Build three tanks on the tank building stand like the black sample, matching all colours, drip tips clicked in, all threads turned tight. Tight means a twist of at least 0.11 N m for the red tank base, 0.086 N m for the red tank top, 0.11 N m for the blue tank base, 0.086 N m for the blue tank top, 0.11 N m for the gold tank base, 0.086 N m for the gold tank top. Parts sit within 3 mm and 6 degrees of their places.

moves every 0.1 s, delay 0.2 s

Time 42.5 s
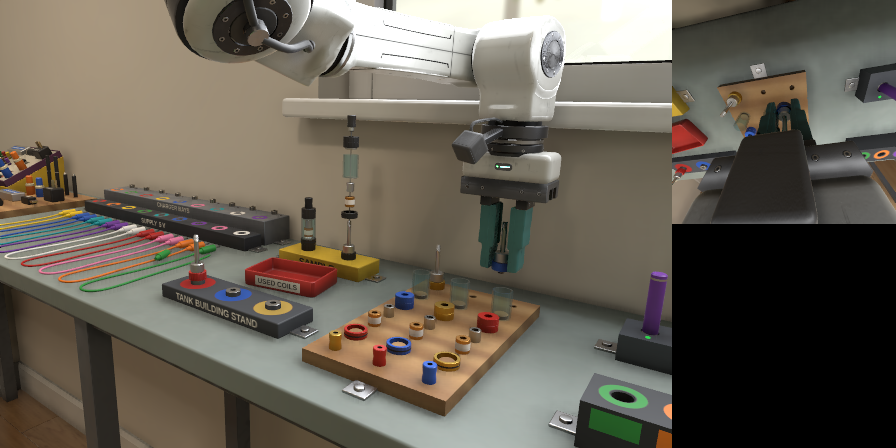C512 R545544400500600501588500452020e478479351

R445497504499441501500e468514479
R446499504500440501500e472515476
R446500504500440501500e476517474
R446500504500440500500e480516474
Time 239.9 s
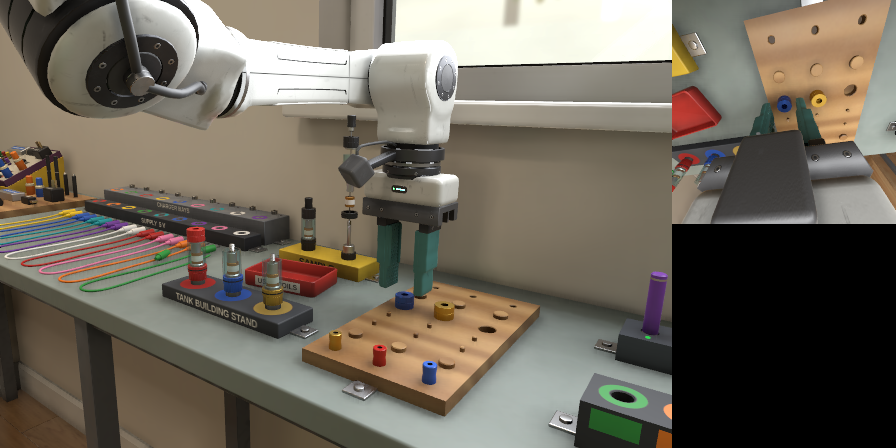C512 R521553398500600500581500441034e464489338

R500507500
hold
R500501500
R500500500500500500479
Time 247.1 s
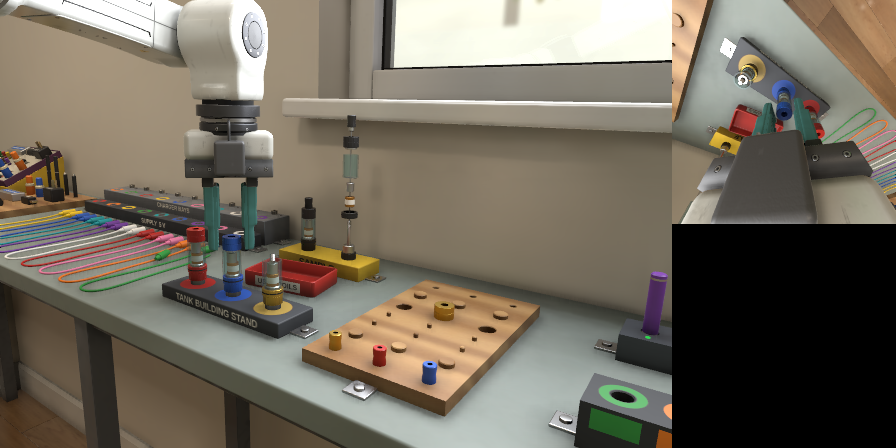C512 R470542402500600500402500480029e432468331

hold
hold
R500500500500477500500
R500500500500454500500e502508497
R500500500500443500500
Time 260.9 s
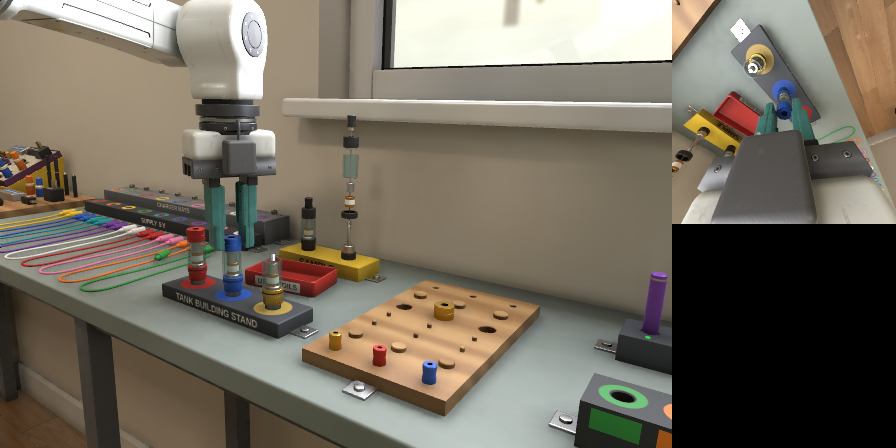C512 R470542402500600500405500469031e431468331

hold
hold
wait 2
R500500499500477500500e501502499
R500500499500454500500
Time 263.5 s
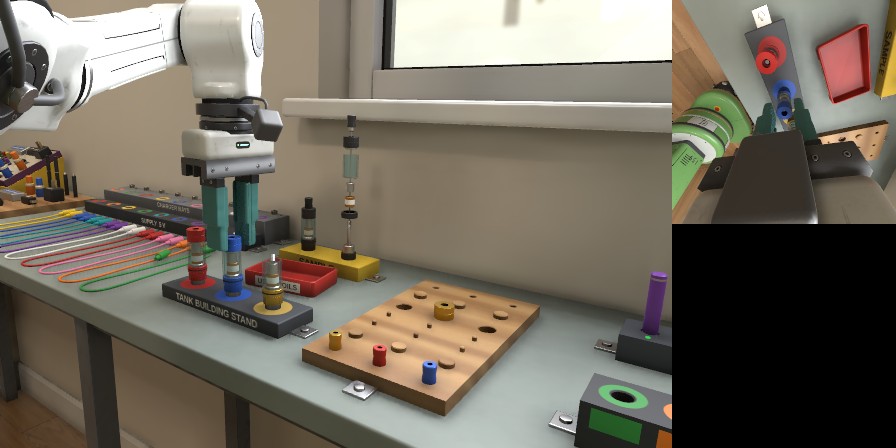C512 R470542402500600500550500587029e451495322

R501500500500442500500e515510497
R500499500500442500484
R500500500500443500500
R501500499500446501500e513507498
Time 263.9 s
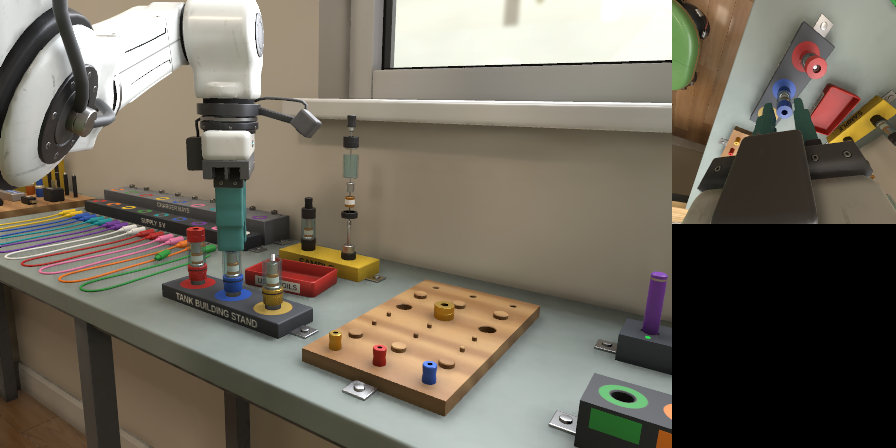C512 R470542402500600500469500595029e458498321

R500500500500465501500
hold
hold
hold
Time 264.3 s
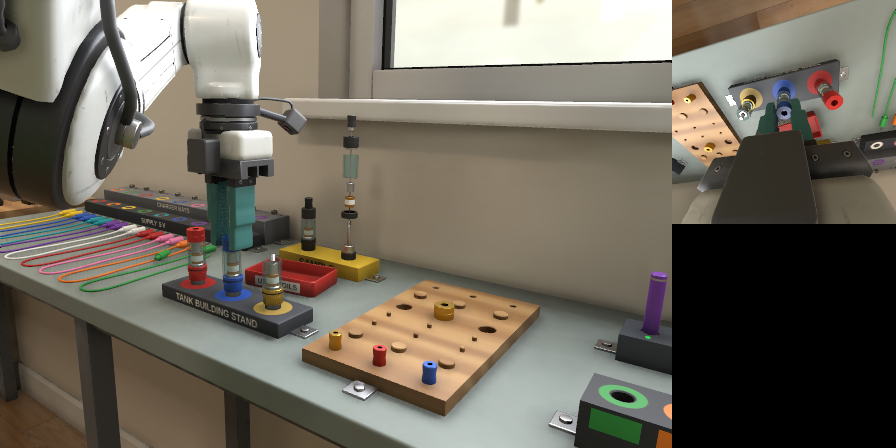C512 R470542402500600500420500560021e461500321

hold
hold
R500500500500522500500
R500500500500545500500
R500500500500555499500e485492501
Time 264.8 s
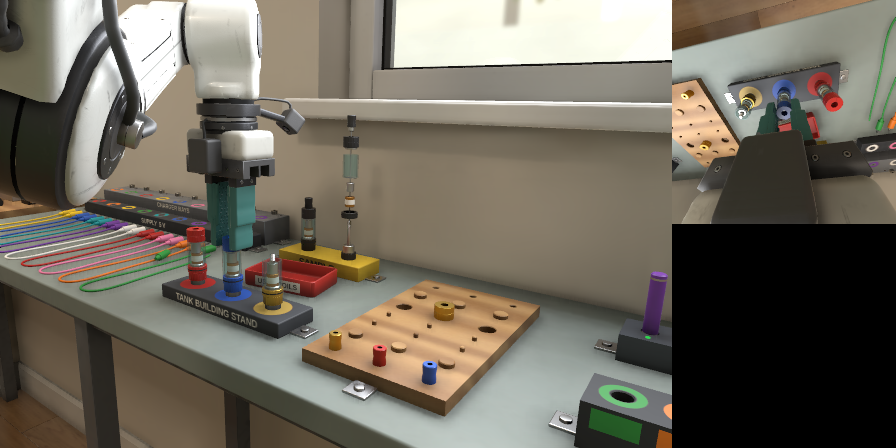C512 R470542402499600500427500568021e460500321

R500500500500555499500
R500500500500556500500
R501500500500556500500e484490503
R500500500500556500500
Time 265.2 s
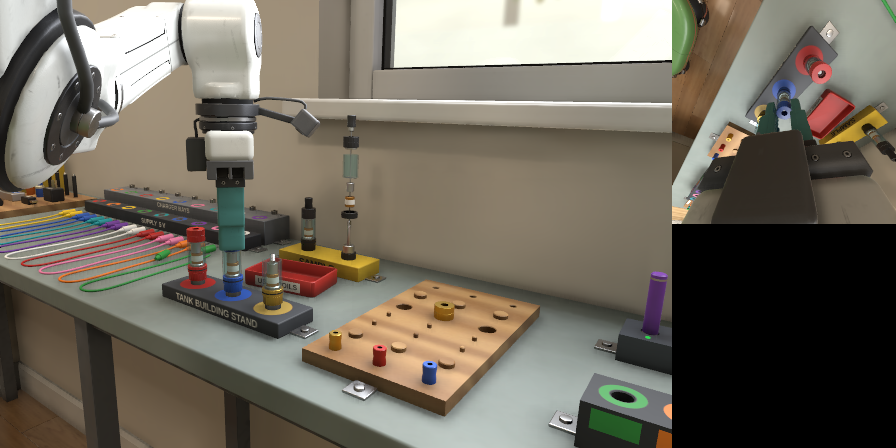C512 R470542402500600500498500600021e455497321

R500500500500555500500
R500500500500555500500e486488504
R500500500500556500500
R500500500500556500500
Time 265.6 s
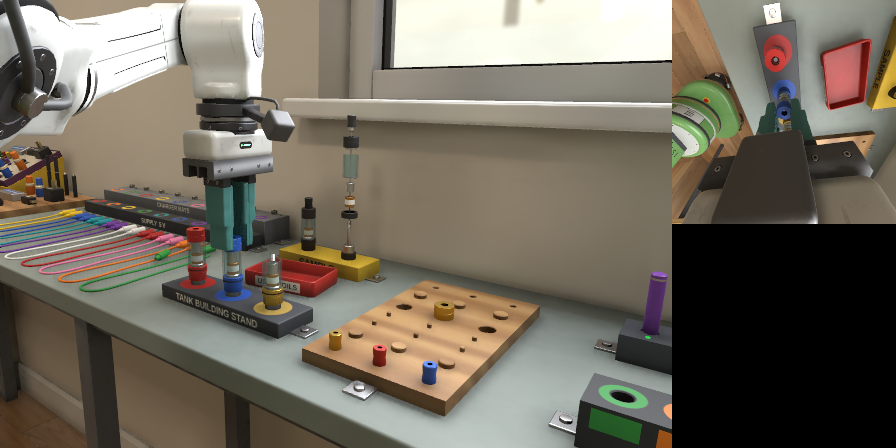C512 R470542402500600500571500571021e448492322

R500500500499556500500
R500500500499555500500e486485506
R500500500500555500500
R500500500500556500500
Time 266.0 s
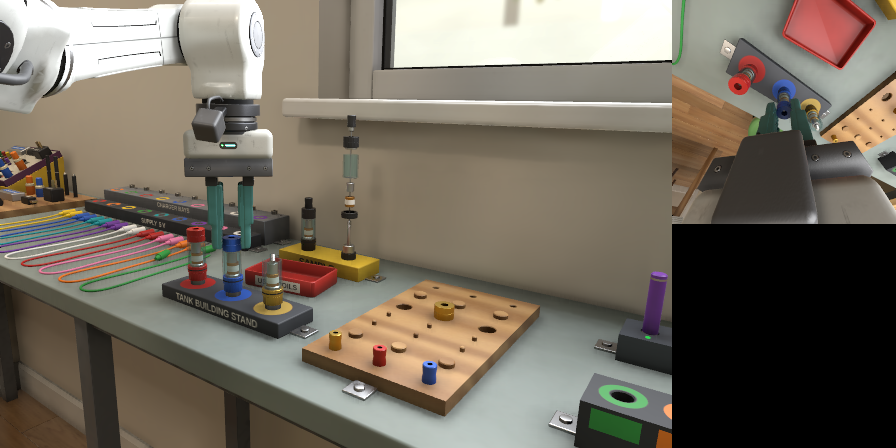C512 R470542403500600500600500497021e443487324

R500500500500556500500
R500500500500556500500e489485505
R500499500500556500500
R500499500500556500500
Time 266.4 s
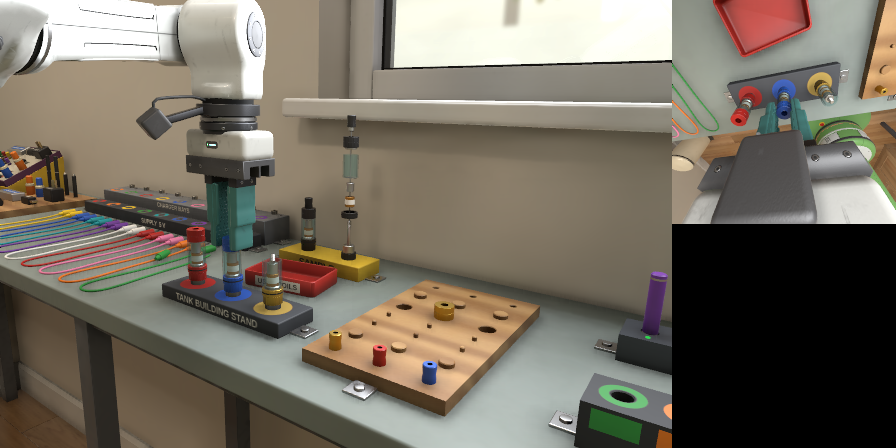C512 R470542403500600500567500426021e438481326

R500499500500556500500
R500499500500556500500e492485506
R500499500500557500500
R500499500500557500500
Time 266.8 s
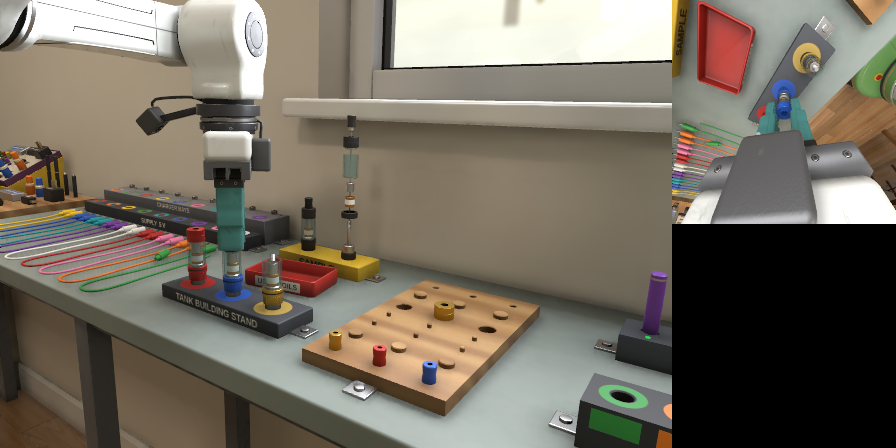C512 R470542402500600500494500400021e435475328

R500499500500557500500
R500499500499556499500
R500499500499552500500e495486505
R500499500500535500500
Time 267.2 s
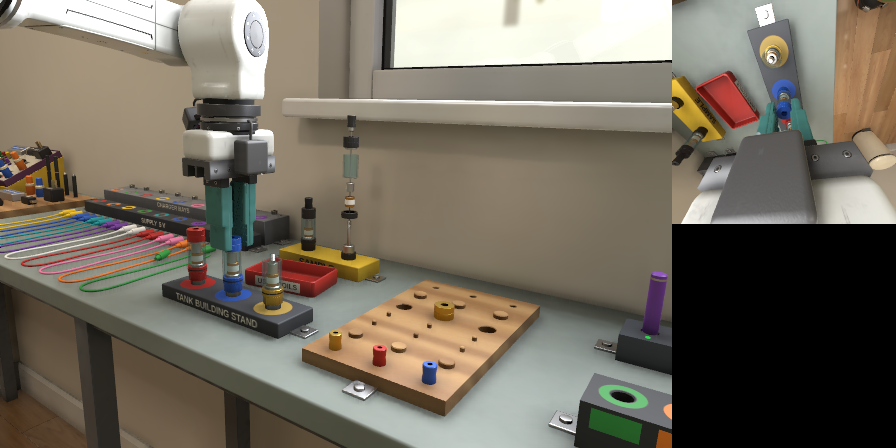C512 R470542402500600500424500435022e432470330

hold
hold
hold
R500500500500500500513
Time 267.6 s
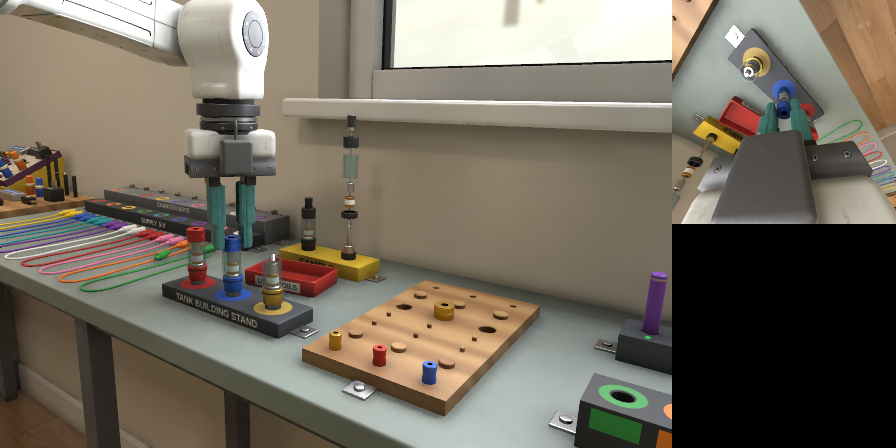C512 R470542402500600500408500461021e431468331

hold
hold
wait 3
R500499499
hold
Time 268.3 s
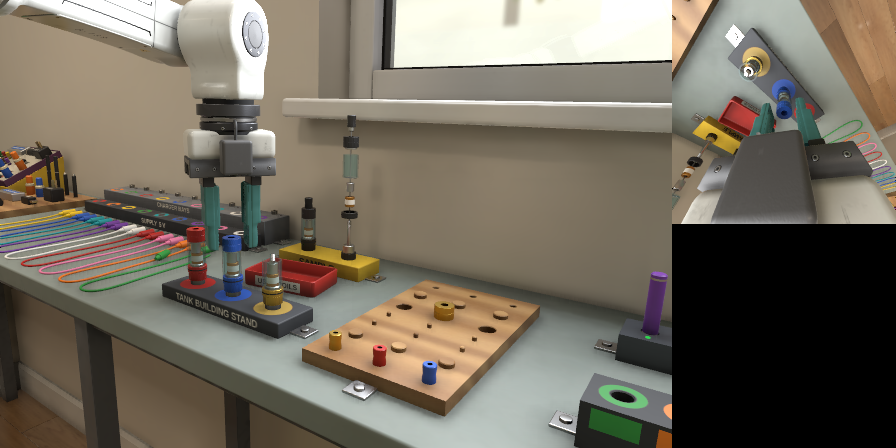C512 R470542403500600500408500461034e432468331

hold
R500500500
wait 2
R500489500500477500500
R503479499500454500500
R518481496500445500500
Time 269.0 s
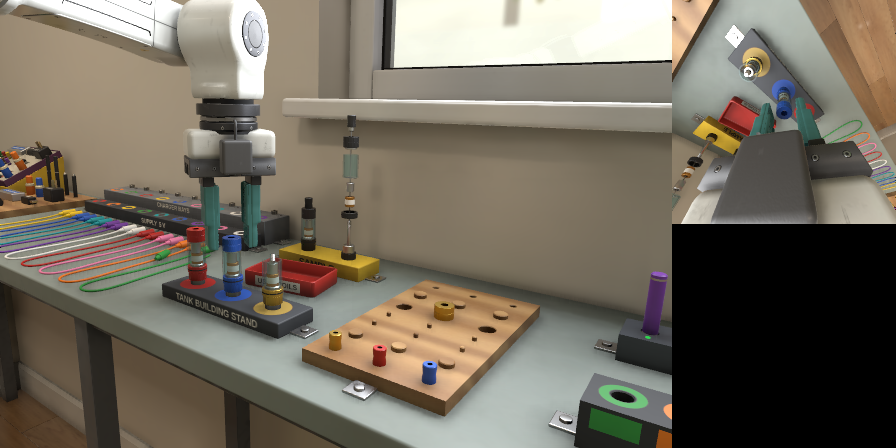C512 R470541402500600500409500458034e431468331

R534490492500446500500
R545497489500446501500
R547500488500446501500
R549503488500446500500
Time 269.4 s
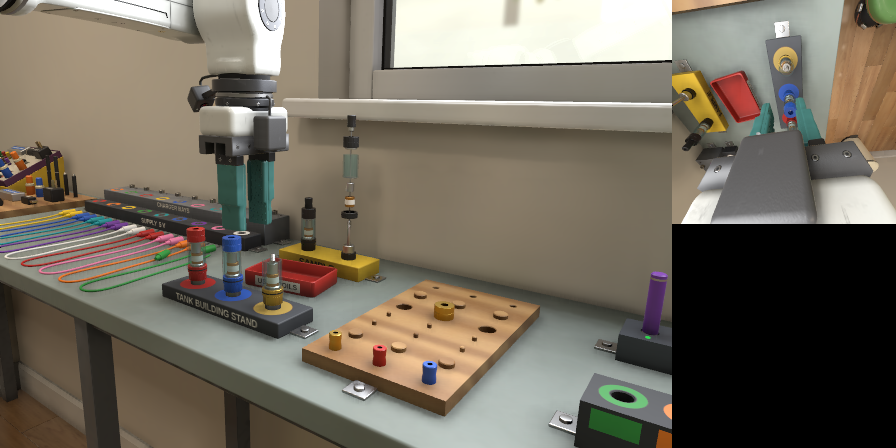C512 R480535401500600500464500407034e436474331

R550504488500445500500
R551506488500444500500
R552509487500443501500
R551513487500454501500
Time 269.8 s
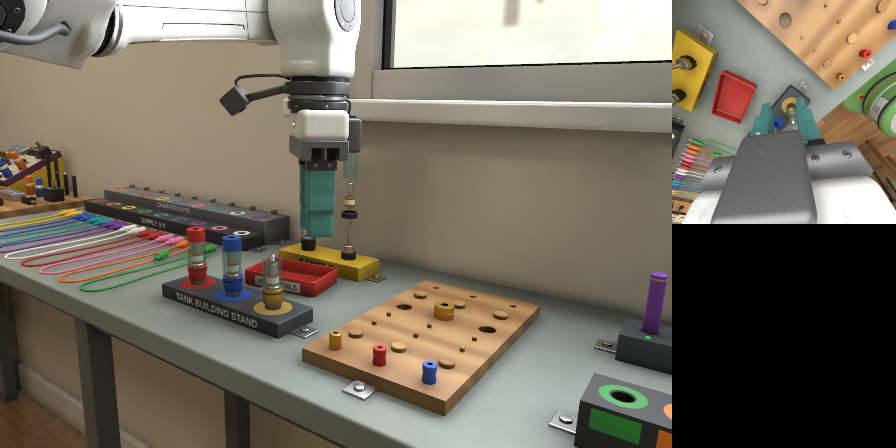C512 R501536397500600500541500409034e450485333

R551516487501476500500
R545520489
R536524491
R524524494
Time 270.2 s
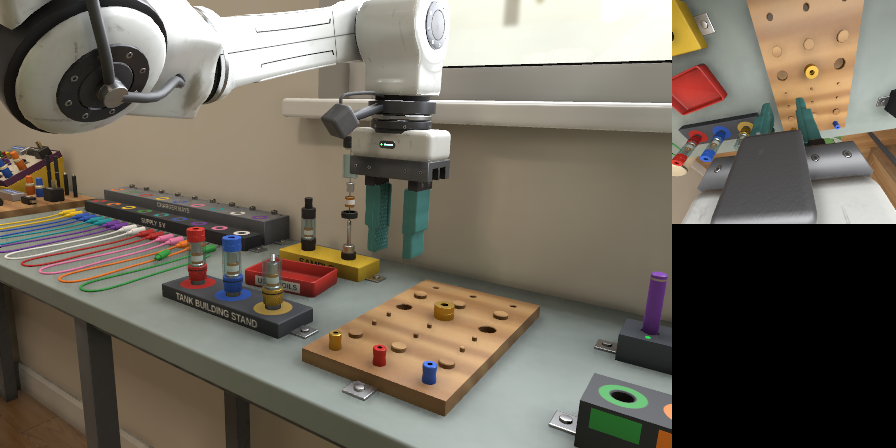C512 R522542392500600500581500441034e464492334

R512520497
R504512499
R501505500
R500501500
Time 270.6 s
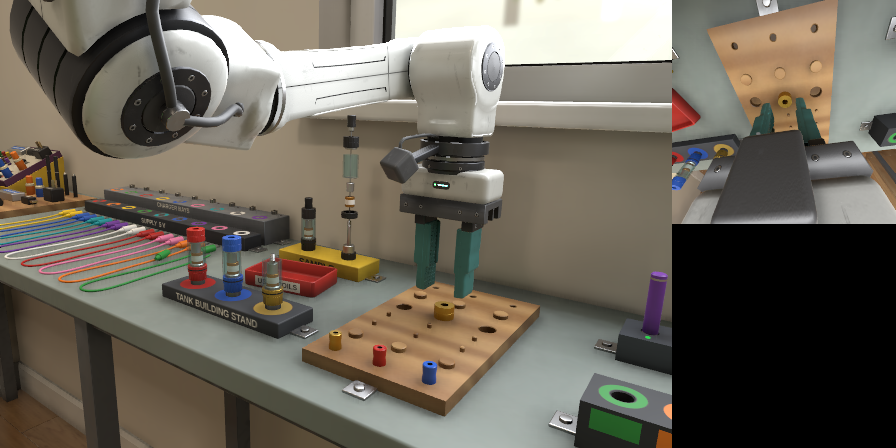C512 R531551390500600500581500441034e470495334

hold
hold
R500506500e500498502
R500511500
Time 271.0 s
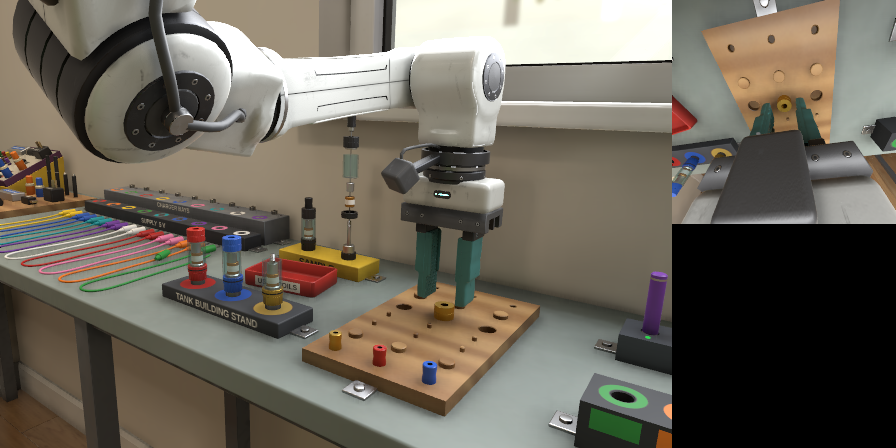C512 R531552390500600500581500441034e470495334

R500511500
R500508500
hold
hold
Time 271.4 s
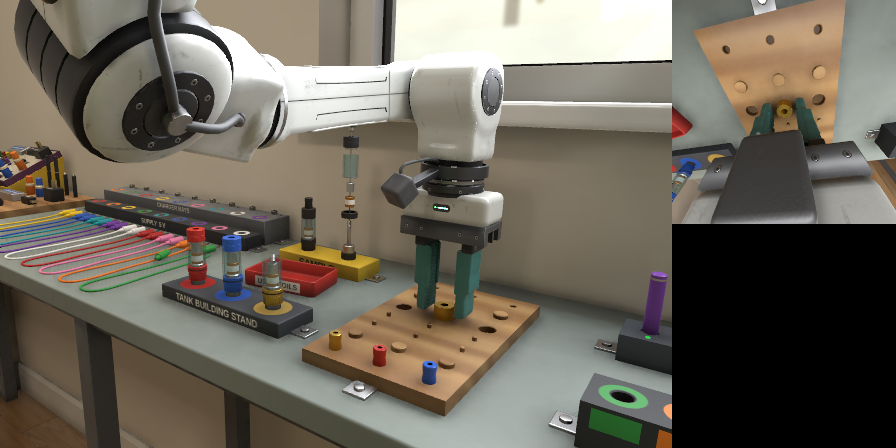C512 R531556391500600500581500441034e470495334

hold
R500500499499500500479
hold
hold
hold
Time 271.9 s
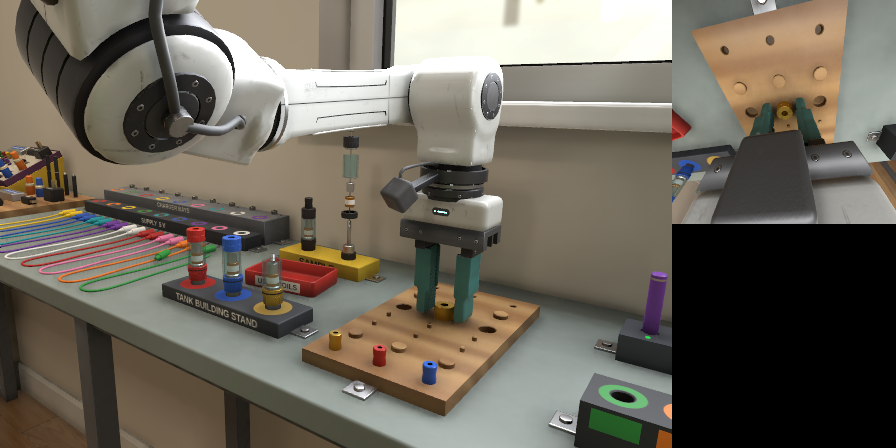C512 R531557390500600500581500441034e470495334

hold
hold
hold
hold
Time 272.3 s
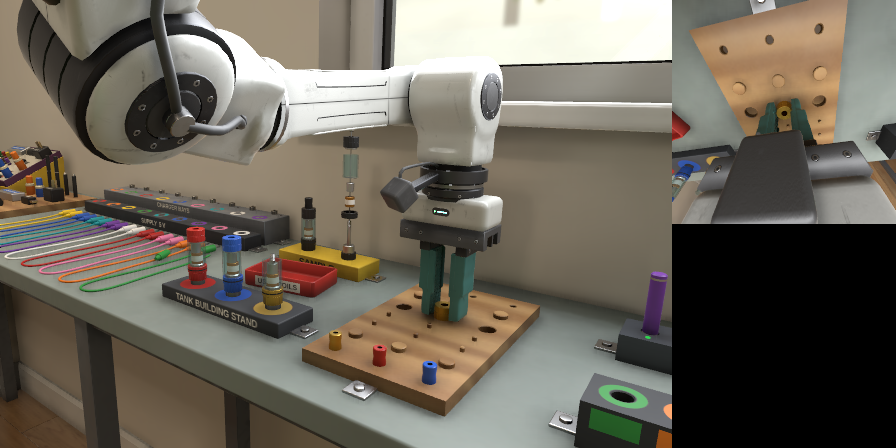C512 R531557390500600500581500441021e470495334

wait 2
R500489500501476500500
R499477500501452501500
R491467501500441500500
R481463502500440500500e498506491
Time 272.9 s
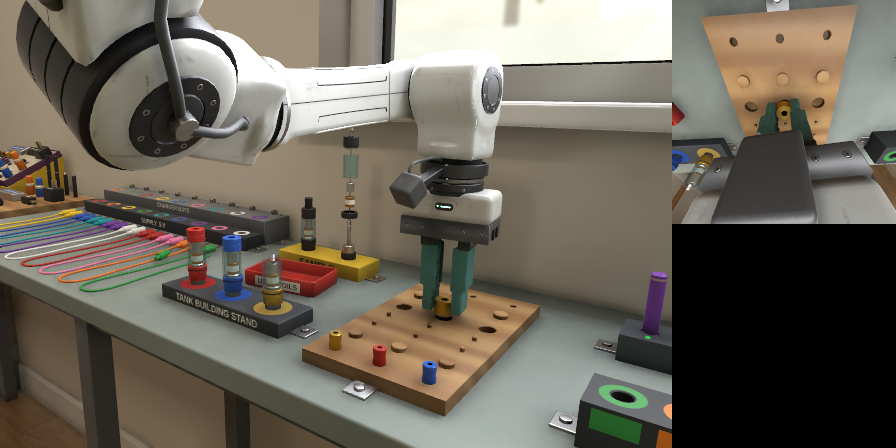C512 R531552390500600500596500471021e472497332

R467467503500440500500e492507488
R457475504500440501500e491509484
R451483504500440500500e493511481
R449488504500440500500e494510481
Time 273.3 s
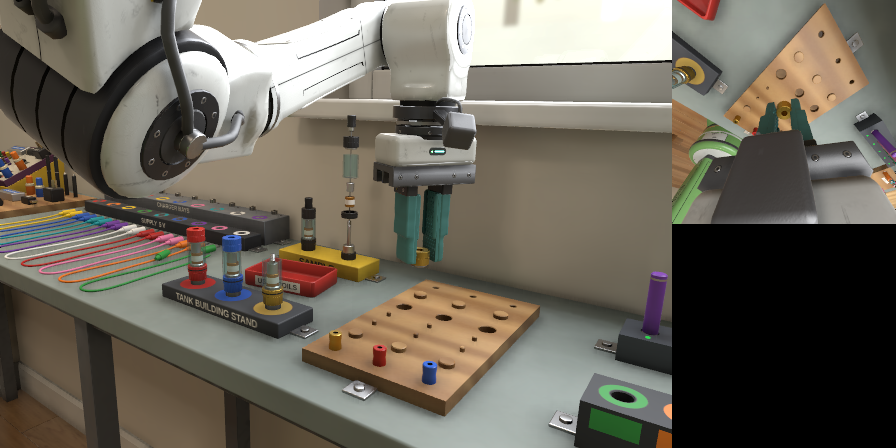C512 R518539391500600500584500554021e470500326

R448493505500440501500e495509482
R448497505499440501500e492505486
R453501504500440501500e491503489
R460503503500444500500e493503490
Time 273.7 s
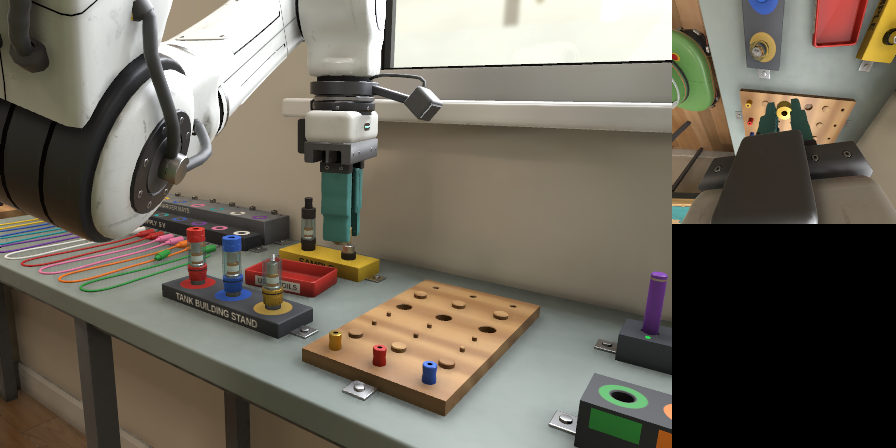C512 R497536392500600500512500599021e467504319

R473505503500464500500e496503493
R483506502
R493504500
hold
